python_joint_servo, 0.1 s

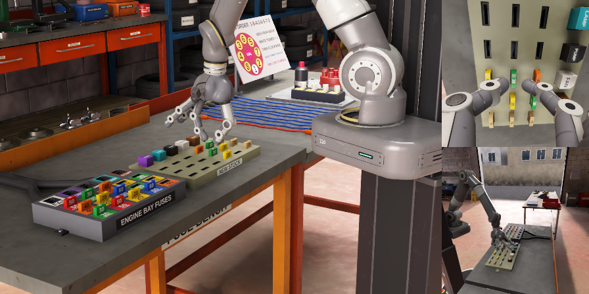R joints 60 26 -22 118 10 39 -38, 156 -480 60, 4 -8 -100, 37 -92 9, 18, tips 0 -22 176, 30 125 157, 0 20 178, -30 125 157. Torso joints 773. Base. Camera 1146 989 563, -55 -78 -29, -82 58 -2
arm.servo_j([1.053, 0.461, -0.387, 2.068, 0.182, 0.677, -0.672])
arm.gripper.move(0.018)
arm.move_thumb(0.000, -0.022, 0.176)
arm.move_index(0.030, 0.125, 0.157)
arm.move_middle(0.000, 0.020, 0.178)
arm.move_ring(-0.030, 0.125, 0.157)
torso.move(0.773)
base.move(0.000, 0.000, 0.000)

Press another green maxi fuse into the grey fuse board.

arm.servo_j([1.099, 0.506, -0.358, 2.070, 0.234, 0.610, -0.708])
arm.gripper.move(0.019)
arm.move_thumb(0.000, -0.021, 0.175)
arm.move_index(0.030, 0.124, 0.157)
arm.move_middle(0.000, 0.019, 0.178)
